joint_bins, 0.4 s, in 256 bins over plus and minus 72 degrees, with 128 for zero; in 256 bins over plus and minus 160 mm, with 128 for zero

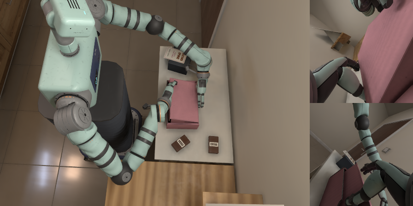R joints 32 39 -50 116 55 -38 6, 403 12 114, 27 41 -87, 31 82 48, 75, tips 14 -5 104, 17 83 106, 3 83 106. L joints 62 24 -61 50 137 -60 -67, 550 1 55, 5 -31 -95, 1 95 -31, 79, tips 13 7 104, 17 -84 105, 3 -85 106. Torso joints 306. Base. Camera 330 -521 1250, 0 38 -92, 100 2 1

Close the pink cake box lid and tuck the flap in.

118 119 135 133 112 114 144 241 126 127 128 128 130 127 127 130 127 129 127 129 126 129 126 128 212 128 120 128 128 136 128 128 133 128 128 128 128 128
